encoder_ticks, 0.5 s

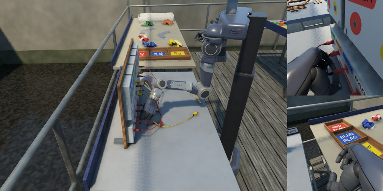R joints 90 33 -13 103 71 -115 -2, 300 -456 244, 24 57 -79, 94 -34 3, 15, tips 17 26 106, 17 68 108, 6 43 74, -10 40 66, -22 39 60. L joints 5 7 34 98 -36 -67 88, 382 543 64, 47 25 -85, 41 -91 -4, 2, tips 17 -34 106, 18 -57 108, 7 -45 63, -11 -43 56, -22 -42 51. Torso joints 614. Base. Camera -79 1372 809, 39 -75 -53, -90 -44 -3
3073,2418,1897,3218,2858,737,2029,15,17,26,106,17,68,108,6,43,74,-10,40,66,-22,39,60,2100,2128,2440,3168,1634,1287,3046,2,17,-34,106,18,-57,108,7,-45,63,-11,-43,56,-22,-42,51,614,0,0,2048

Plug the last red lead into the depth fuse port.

3073,2418,1897,3218,2857,737,2029,15,17,26,107,17,68,108,6,43,74,-10,40,66,-21,39,59,2097,2146,2436,3155,1617,1279,3054,0,21,-61,88,24,-32,88,7,-45,63,-11,-43,56,-22,-42,51,614,0,0,2048
